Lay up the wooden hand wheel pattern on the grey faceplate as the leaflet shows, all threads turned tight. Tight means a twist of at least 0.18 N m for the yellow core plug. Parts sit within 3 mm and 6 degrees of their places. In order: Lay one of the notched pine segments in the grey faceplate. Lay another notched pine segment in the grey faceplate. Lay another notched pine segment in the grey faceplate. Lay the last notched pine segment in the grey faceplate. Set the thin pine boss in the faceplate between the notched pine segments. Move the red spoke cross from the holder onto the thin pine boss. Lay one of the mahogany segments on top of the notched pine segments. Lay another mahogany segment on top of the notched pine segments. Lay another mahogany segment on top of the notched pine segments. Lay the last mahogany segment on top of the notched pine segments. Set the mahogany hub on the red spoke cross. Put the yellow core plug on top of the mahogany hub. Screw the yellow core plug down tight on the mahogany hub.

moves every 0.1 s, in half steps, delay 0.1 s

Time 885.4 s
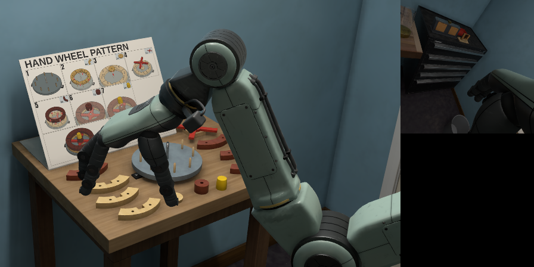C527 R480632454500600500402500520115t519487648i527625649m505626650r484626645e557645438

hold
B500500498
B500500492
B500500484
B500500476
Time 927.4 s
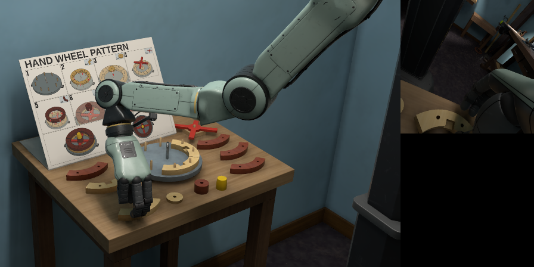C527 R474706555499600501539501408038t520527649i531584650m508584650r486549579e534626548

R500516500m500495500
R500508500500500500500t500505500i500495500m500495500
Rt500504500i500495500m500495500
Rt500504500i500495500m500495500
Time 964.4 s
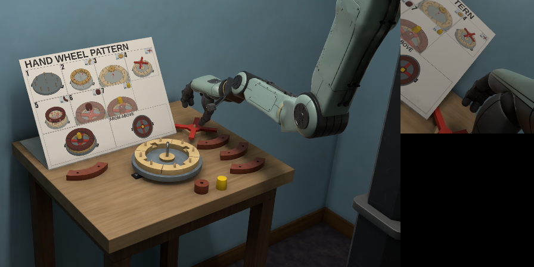C527 R509696670480590538443457571056t519519649i531594650m508594650r487548579e575639552

R498500500491500495500t500499500i500501500
R496498504485500491500
R499498506477500488500
R499500506473502487500
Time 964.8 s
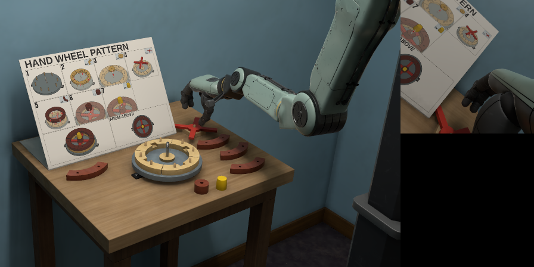C527 R509696670483593532442464573056t520519648i531593650m508593650r487548579e574638555

R499504506472502485500
R496514504472500485500
R496522504473500487500
R498528504479500488500
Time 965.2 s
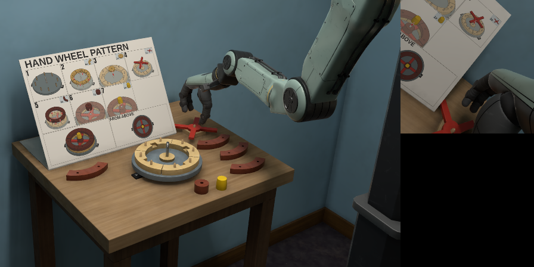C527 R509698670494599512440487579056t520519648i531594650m508593650r487548579e569634565

R500530504487500491500
R500530500494500497500
R500528498
R500520500
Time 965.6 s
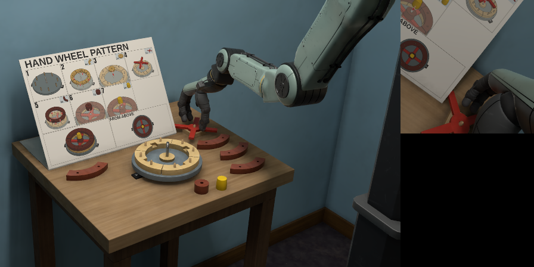C527 R509705670500600500439500579056t520519648i531594650m508593650r487548579e565629572

R500514500
R500508500500500500500
hold
hold
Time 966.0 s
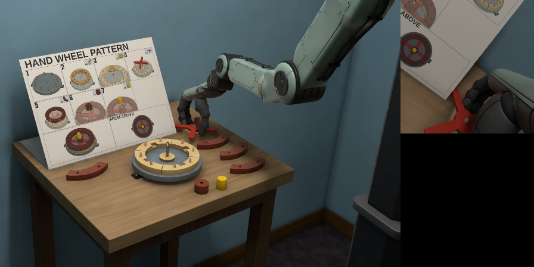C527 R509708670500600500439500579056t520519648i531594650m508593650r487548579e565629573

Rt500501500i500499500m500498500
Rt500505500i500495500m500495500
Rm500495500
Ri500495500m500495500
Rt500499500i500499500m500499500
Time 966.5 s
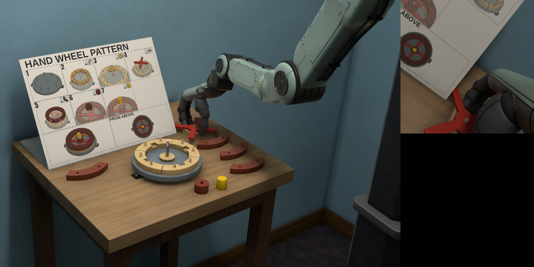C527 R509708670500600500439500579049t520522648i531590650m508590650r487548579e565629573

R500500500t500507499i500497499m500496498r500500499
Rt501516498i499493499m500492498r500500497
Rt502523496i499489498m500489497r500500496
Rt502520496
Rt501515497i500492499r500500497
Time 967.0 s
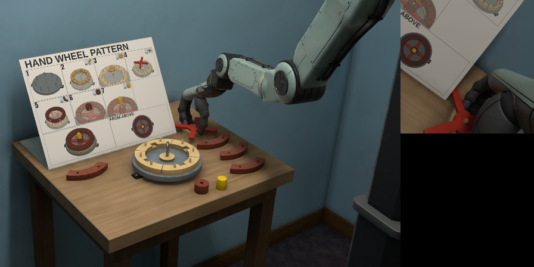C527 R509708670500600500439500579041t520526648i530587650m508587649r487548576e565629573

Ri500492499r500500497
Rt501515497r500500497
Rt501517497i499492499m499491498r500501497
Rt501518496i499491498r500501497
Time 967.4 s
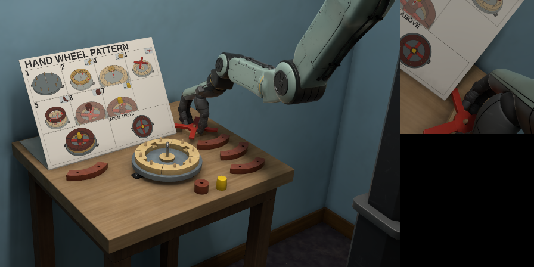C527 R509708671500600500439500579041t520526648i530586650m509586649r487548573e565629573

Rt501519496m499490497
Rt501520495i500490498r500501498
R500502500
R500498500
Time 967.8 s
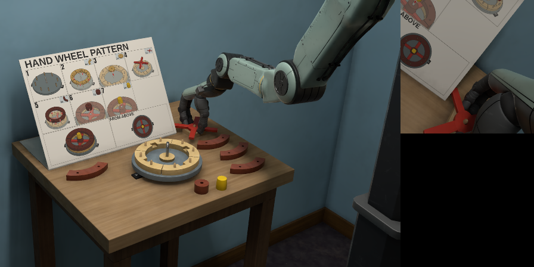C527 R509708671500600500439500579041t520526648i530586650m508586649r487550570e565629573

R500496500500506500500t502521495r500501498
R500496500500512500500
R500494498500522500500
R500494498500530500500
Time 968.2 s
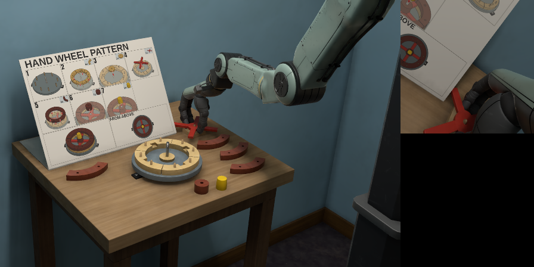C527 R509707671500600500445500583040t520527648i530586650m509586649r486551568e565629573

R500494500502534500500
R500494500502534500500
R500494500500530500500
R500494500500524498500
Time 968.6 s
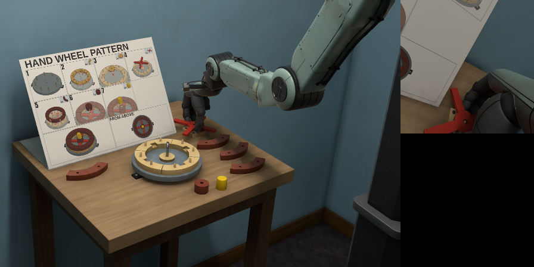C527 R509706670500600500468500595040t520527648i530586650m509586649r487551567e563630569

R500484500500514498500
R500470500
R500450498
R500434496500500500500
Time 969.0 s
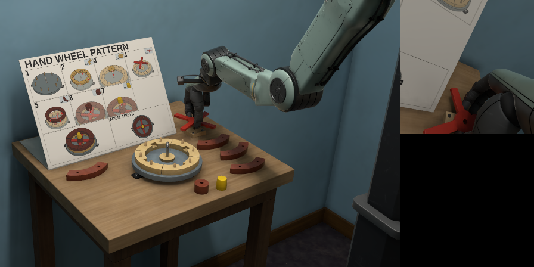C527 R509701670500600500476500597040t520527648i530586650m509586649r487551567e562631568

R495436488500504500500
R489450475498506500500
R481470450498508498500
R474486426498514498500
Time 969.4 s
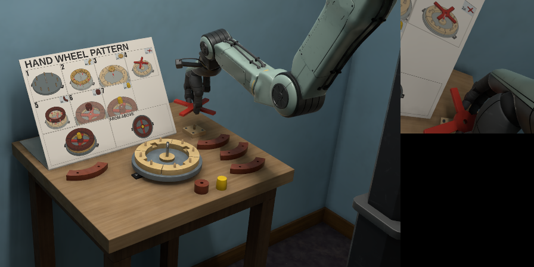C527 R508688666500600500480500598040t520527648i530586650m509586649r487551567e563632565

R469496413500518500500
R466500405500518500500
R464502401498518498500
R464502401498518498500
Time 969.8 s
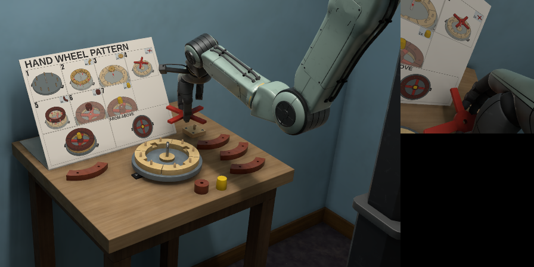C527 R501687647500600500493500600040t520527648i530586650m509586649r487551567e564637553

R464502403498518500500
R466502405498518500500
R469504415498516498500
R475510430498514498500
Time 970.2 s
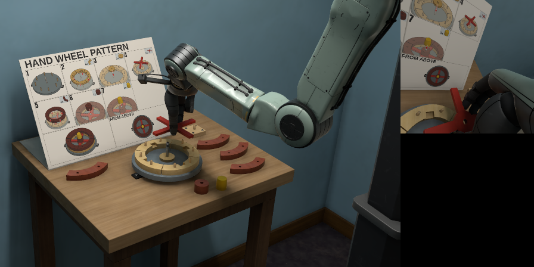C527 R494687626500600501507499600040t520527648i530586650m509586649r487551567e564639543

R483514455498508500500
R492518477498504500500
R497512492
R498504498
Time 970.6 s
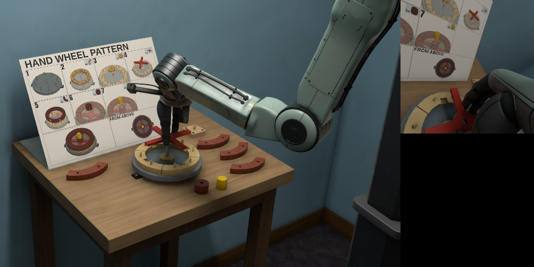C527 R491690617500600500514500599040t520527648i530586650m509586649r487551567e564640540

hold
hold
R500500500498500500500
R500502502
R500506502
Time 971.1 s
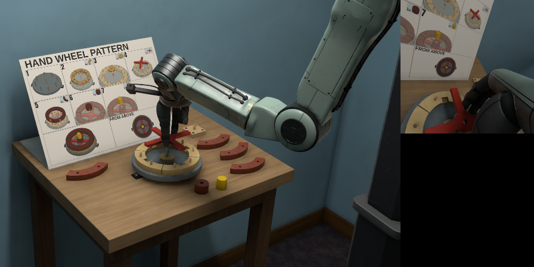C527 R491690617500600499513501599040t520527648i530586650m509586649r487551567e563639540

R500510500
R500512500
R500512500
R500508500
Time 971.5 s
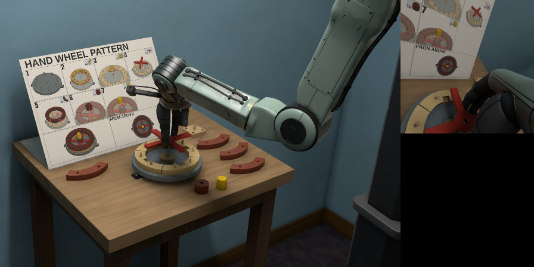C527 R491692617500600499513501599040t520527648i530586650m509586649r487551567e563639540

R500504500
R500502500
hold
hold
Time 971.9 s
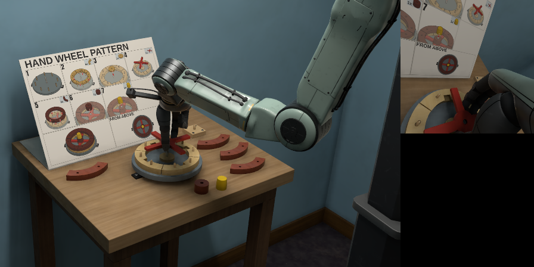C527 R491694617500600499513501599040t520527648i530586650m509586649r487551567e563639540

R500502500
R500504500500498502500
R500508500
R500514500
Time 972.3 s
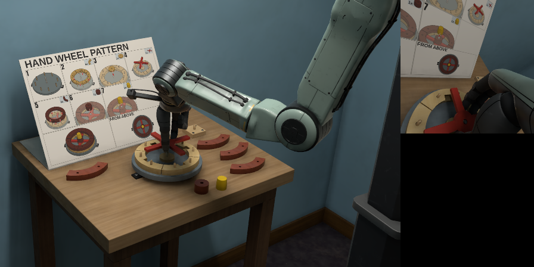C527 R491694617500600499513501599040t520527648i530586650m509586649r487551567e564640540

R500522500
R500524500
R500524498
R500520500
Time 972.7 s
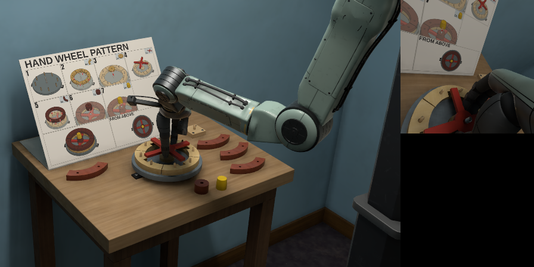C527 R491699617500600499513501599040t520527648i530586650m509586649r487551567e564640540

R500514500
R500508500
R500504500
hold
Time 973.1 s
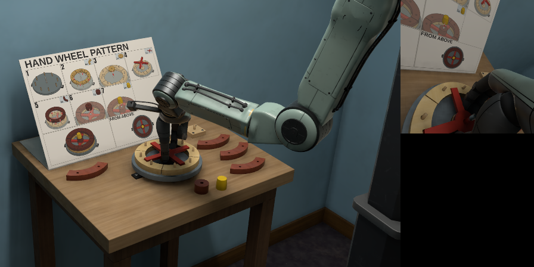C527 R491702617499600499513501599040t520527648i530586650m509586649r487551567e564640540

hold
R500502500
R500504500
R500506500
R500506500
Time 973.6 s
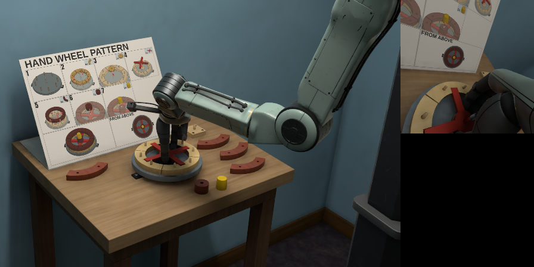C527 R491703617499600499513501599040t520527648i530586650m509586649r487551567e564640540

hold
hold
R500500500t501510498i500495499m499495499
Rt500499500i500499500m500499500
Ri500501500m500501500
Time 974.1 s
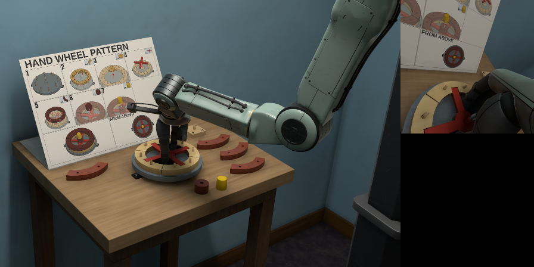C527 R491703617499600499513501599041t520527648i530586650m509586650r487551567e564640540

hold
Rt500500499i500501500m500501500
Rt500499500i500501500m500501500
Rt500497500i500504500m500504500
Ri500504500
hold
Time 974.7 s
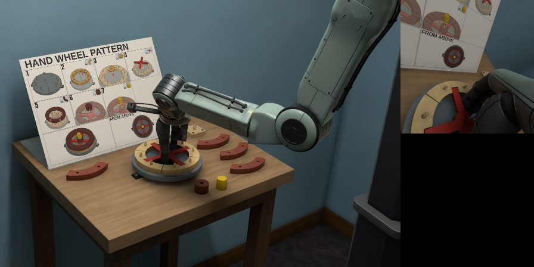C527 R491703617499600499513501599047t519523648i530589650m509589650r487551567e564640540

Rr500499502
R500498500r500499503
R500488500i500499500
R498476500t500499500r500499505
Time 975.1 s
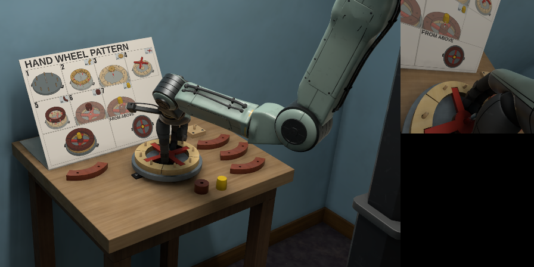C527 R491703617499600499513501599051t519522648i530592650m509592650r487550570e564640540

R490462497500496502500i501500500r500499507
R479454490503490506500t500499501r500499507
R464464484507482511500m499500500r500500505
R450482481510476515500t500501500i500498500m499498500r500500503
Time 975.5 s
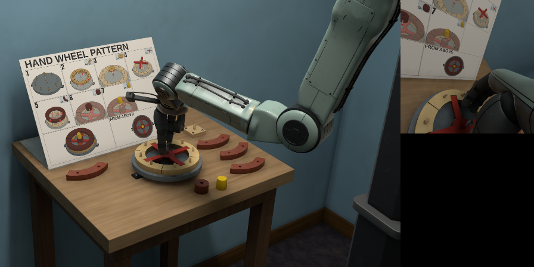C527 R487694616496600501507499600052t519521649i531592650m509592650r487549577e564640539

R441494478512474517500t500505500i500495500m500495500r500500502
R437498476514472517500t500505500i500495500m500495500
R437500476516472516500t500504500i500495500m500495500
R437502476516472518500i500499500m500499500
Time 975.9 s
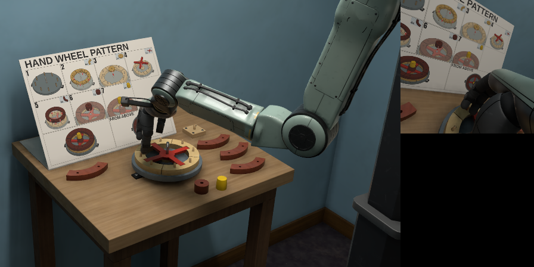C527 R473693611484598508487490599043t519525649i531587650m508587650r487549580e566641536

R437502476518470518500t501511498i499494499m500495499r500500498
R437502474518470516500t500502500i500499500m500499500r500499500
R437502474518472514500t500506499i500496499m500496499r500500499
R435502476519472512500t499496501i500502501m500501501r500500501
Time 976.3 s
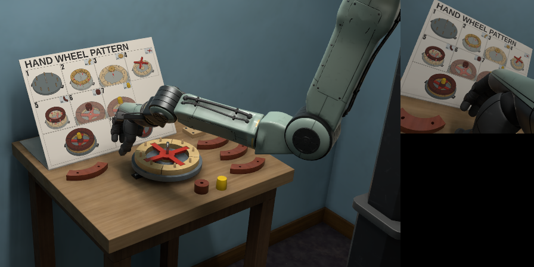C527 R459693606470594516468474591034t520531648i530583650m508584649r487548579e568641534

R435504478517472508500
R437508478512474503500
R448518481510480499500m500501500
R463528488506484499500
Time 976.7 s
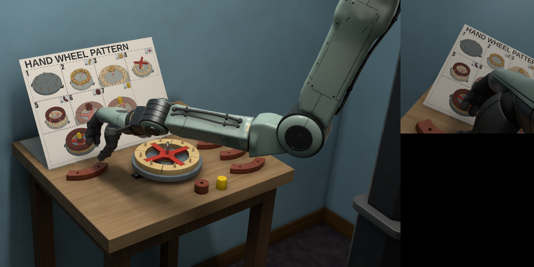C527 R444694601463591520452463579037t519528649i530585650m508584650r487548579e563640535

R481528494502490500500
R494520499
R500512500
hold
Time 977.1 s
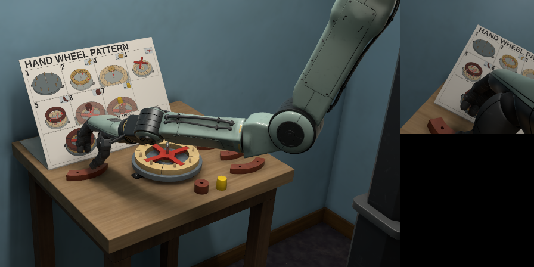C527 R441699600462591519447462576038t519528649i530585650m508585650r487548580e559639537

R500500500
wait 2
R500498502499500494500
R498498502495500488500
R494498503490500481500
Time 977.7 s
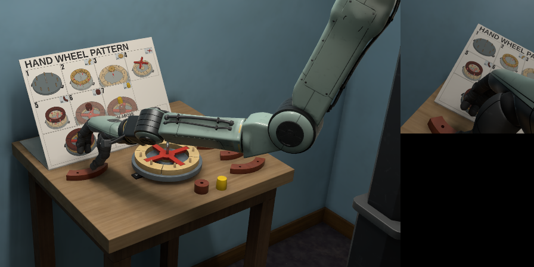C527 R441699600464591519447463576038t519528649i530585650m508585650r487548580e558639537

R494500503487500475500
R494504503485500471500
R494510503483500470500
R494520503485500469500
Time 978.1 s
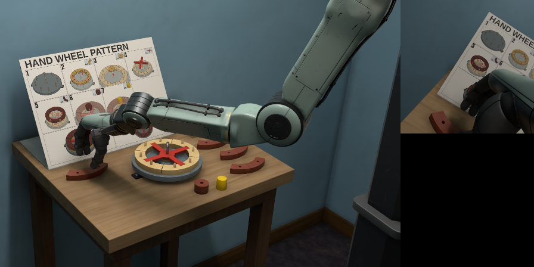C527 R440700600480597510442480579038t519528649i530585650m508585650r487548580e551636540

R496528502487500473500
R496530502490500483500
R498530500495500492500t500502500i500497500m500498500
R502524500t500505500i500493500m500495500
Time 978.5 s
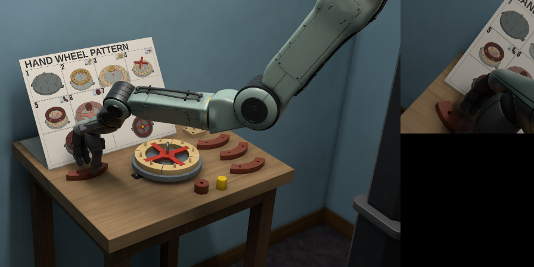C527 R440706600499600501440499580038t519528649i530585650m508585650r487548580e540630545

R502514500t500505500m500495500
R500506500500500500500t500505500i500493500m500495500
R500502500t500504500i500498500m500495500
Rt500499500m500495500
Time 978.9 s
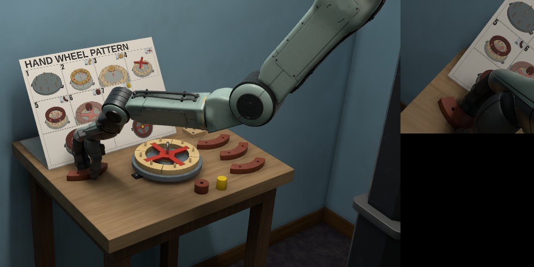C527 R440710600500600500440500580028t519532649i530578651m508580650r487548580e538629546

Rt501511497i499492498m500495498r500500499
Rt502524493i499487496m499491496r500500496
Rt504534488i498483494m499487493
Rt504532489m499487494r500500496
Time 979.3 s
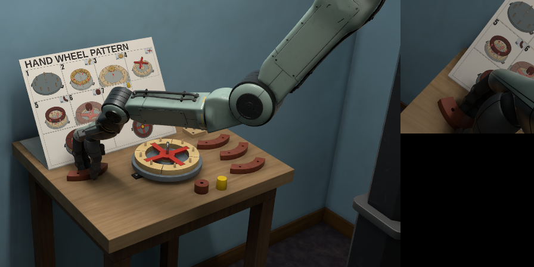C527 R440710600500600500440500580025t519533649i531576650m508578650r487548578e538629546

Rt504532489i498483494m499486494r500500497
R500498500r500500497
R500490500r500501497
R502480500
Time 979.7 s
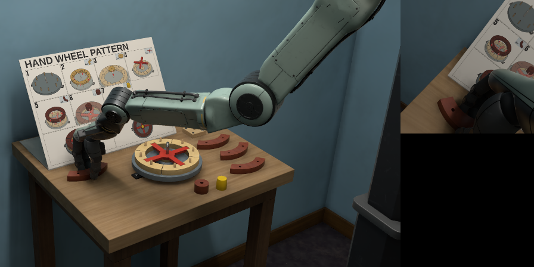C527 R440710600500600500440500580024t519533649i531576650m508577649r487549573e538629546

R508460501500504500500r500501497
R520444500500510500500
R536442498500516500500r500501497
R552452497500524500500
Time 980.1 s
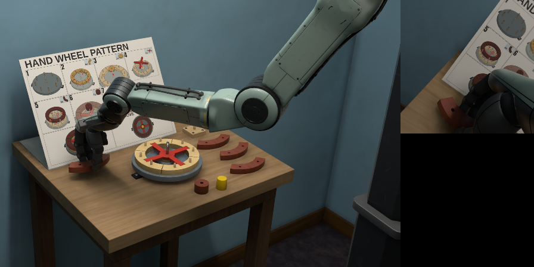C527 R442701600500600500442500582024t519533649i531576650m508577649r487550570e542631544

R562468498500530498500
R568484499500532498500r500501499
R570494499500532498500
R570500497500532498500
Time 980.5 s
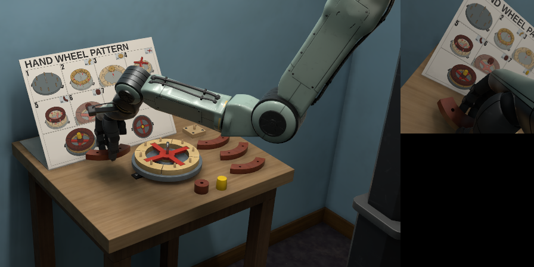C527 R456694599499600500461500592024t519533649i531576650m508577649r487551568e551636540

R570500497500534498500
R572500497500534498500
R572500497500534498500
R570502499500534498500
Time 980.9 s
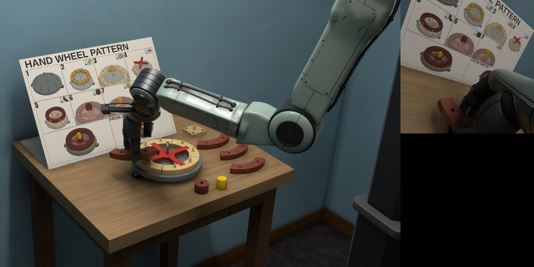C527 R471694599500600500485500599024t519533649i531576650m508577649r487551568e560639536

R562502500500530498500
R554500499500526498500
R538500498500518498500
R524502500500510498500
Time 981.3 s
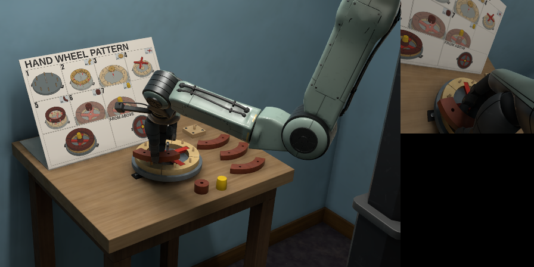C527 R485694598500600500508500600024t519533649i531576650m508577649r487551568e566641534

R512500501
R502500500500502500500
R500500500
hold
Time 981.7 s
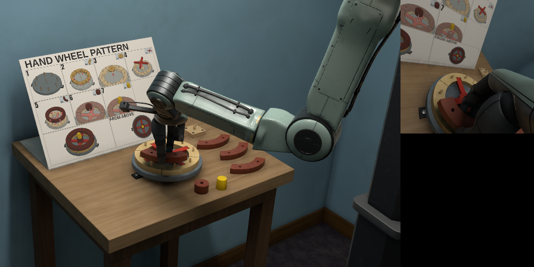C527 R488694598500600500513500599024t519533649i531576650m508577649r487551568e568641533

Rt505533488
R498498502500504500500
R498500502500506500500
R498502502500506500500
R500506502500506500500
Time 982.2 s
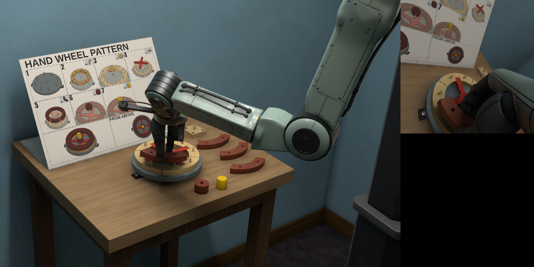C527 R488694599500600500516500599024t519534648i531576650m508577649r487551568e567641534

R500510502
R500516500
R500518500
R500520500
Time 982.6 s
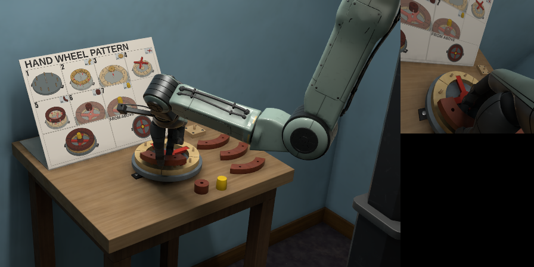C527 R488697599500600500518500598024t519534648i531576650m508577649r487551568e566641534

R502514500
R502508500
R500504500
hold
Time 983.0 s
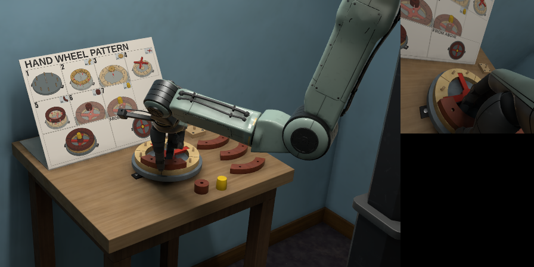C527 R488699599500600500518500598024t519534648i531576650m508577649r487551568e566641534

hold
Rt503517496i498491498m500493498
R500500500t500501500i500499500m500499500
Rt500499500i500501500m500501500
hold
Rt500500499i500501500m500501500
Ri500501500m500501500
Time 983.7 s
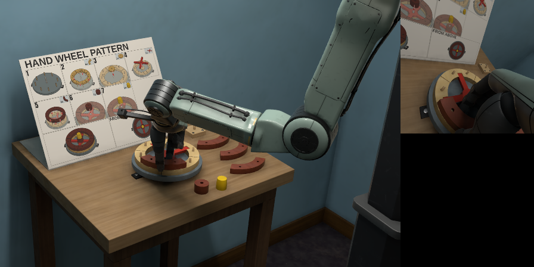C527 R488699599500600500518500598029t519531649i531578650m508579650r487551568e566641534

Rt500496500i500505500m500505500r500500501
Rt500495500i500508499m500507499r500498506
Ri500506500m500505500r500499506
Rt501499500i500502500m500501500r500499506
R500498500r500499506
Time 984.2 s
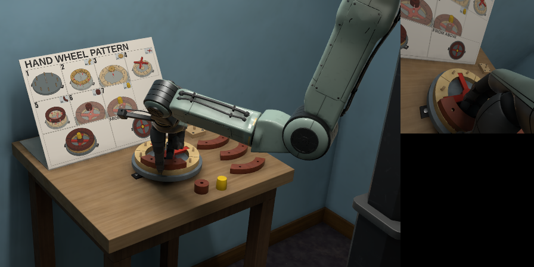C527 R488699599500600500518500598040t519526648i531585650m508585649r487550572e566641534

R500488500r500499505
R502474502r500499504
R507458513502496502500
R513450529508488503500
